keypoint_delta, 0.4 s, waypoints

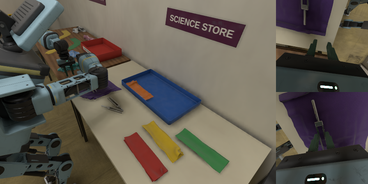R -347 666 932, 0 100 1, 75 -1 66, 22. L -491 614 988, 9 99 -12, -79 0 -61, 32. Base. Camera 714, 1 62 79, 100 -2 0

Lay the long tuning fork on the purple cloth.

R498514502503500503496500497 L500500500
